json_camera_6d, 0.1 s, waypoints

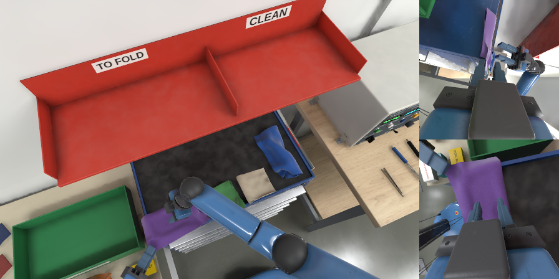R -141 273 919, -40 55 73, -37 -83 42, 36. L -206 394 890, 43 -75 51, 4 -54 -84, 21. Base. Camera 991, -2 -44 -90
{"right": {"position": [-0.141, 0.273, 0.919], "rotation": [-0.840, 0.099, -0.533, -0.367, -0.827, 0.425], "gripper": 0.036}, "left": {"position": [-0.206, 0.394, 0.890], "rotation": [-0.902, -0.382, 0.202, 0.042, -0.544, -0.838], "gripper": 0.021}, "base": [0.000, 0.000, 0.000]}

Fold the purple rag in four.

{"right": {"position": [-0.141, 0.274, 0.920], "rotation": [-0.836, 0.104, -0.539, -0.370, -0.832, 0.414], "gripper": 0.036}, "left": {"position": [-0.206, 0.393, 0.890], "rotation": [-0.903, -0.383, 0.197, 0.050, -0.549, -0.834], "gripper": 0.011}, "base": [0.001, 0.000, 0.000]}
